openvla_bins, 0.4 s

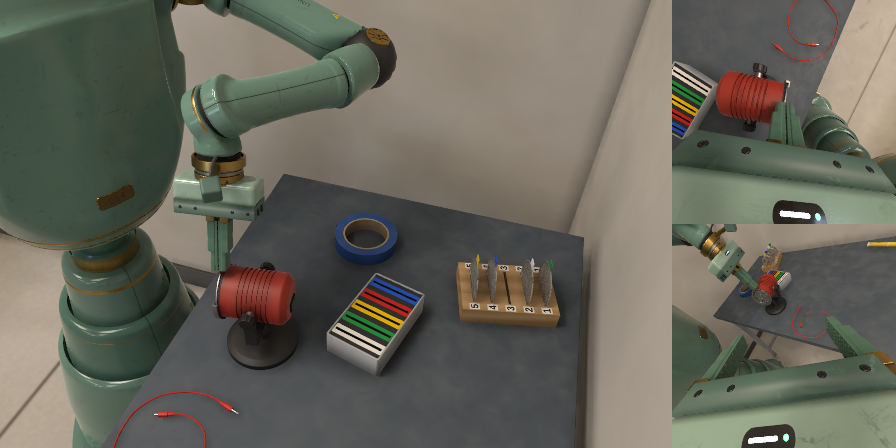R -421 105 647, 84 17 51, 23 74 -63, 110. L -160 51 838, -6 93 37, -98 -11 13, 0. Base. Camera 759, 1 -75 -66

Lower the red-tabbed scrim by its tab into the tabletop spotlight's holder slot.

128 128 128 128 128 128 255 128 130 129 128 128 128 0 128 128 128
